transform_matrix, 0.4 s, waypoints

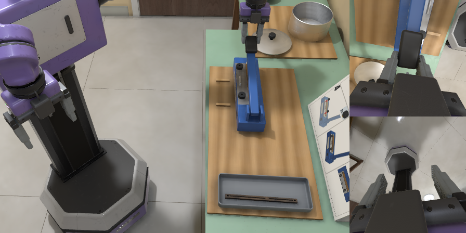R 395 -153 372, 0 0 -100, 0 -100 0, 94. L 354 593 161, 14 -14 -98, -72 -70 0, 40. Base. Camera 916 -249 957, -48 41 -78, 67 74 -3
right matrix: 1.000 0.000 0.001 0.395 0.000 -1.000 0.001 -0.153 0.001 -0.001 -1.000 0.372; gripper: 0.094
left matrix: 0.684 -0.717 0.135 0.354 -0.703 -0.697 -0.138 0.593 0.193 -0.001 -0.981 0.161; gripper: 0.040
base: 0.000 0.000 0.000

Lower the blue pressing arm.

right matrix: 1.000 0.000 0.001 0.395 0.000 -1.000 0.001 -0.154 0.001 -0.001 -1.000 0.371
left matrix: 0.686 -0.717 0.127 0.349 -0.705 -0.697 -0.128 0.600 0.181 -0.002 -0.983 0.113; gripper: 0.037
